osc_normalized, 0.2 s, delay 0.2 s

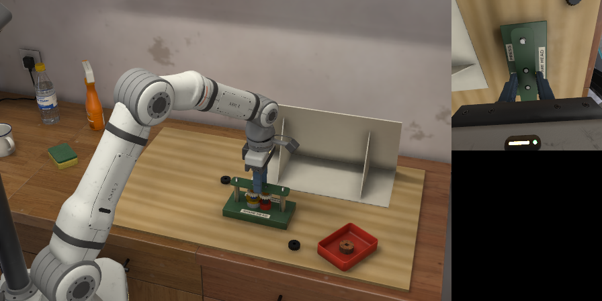R 545 304 111, 0 1 -100, -53 -85 -1, 32. Base. Camera 230 -961 1077, 15 82 -55, 98 -19 -2

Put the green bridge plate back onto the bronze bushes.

[0.000, 0.000, -0.006, 0.000, 0.000, 0.000, 0.14, 0.000, 0.000, 0.000]
